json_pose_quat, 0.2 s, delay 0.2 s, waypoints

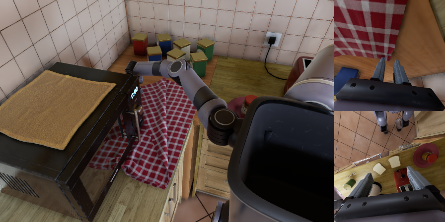R 374 -124 401, 0 0 -100, 0 100 0, 94. L 379 816 39, 36 36 -86, -67 74 3, 26. Camera -461 181 844, 64 33 -69, 44 -90 -2
{"right": {"position": [0.374, -0.124, 0.401], "rotation": [0.000, 0.000, -1.000, 0.000], "gripper": 0.094}, "left": {"position": [0.379, 0.816, 0.039], "rotation": [0.240, -0.344, 0.902, 0.106], "gripper": 0.026}}

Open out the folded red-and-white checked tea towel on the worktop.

{"left": {"position": [0.373, 0.821, 0.055], "rotation": [0.237, -0.338, 0.905, 0.103]}}
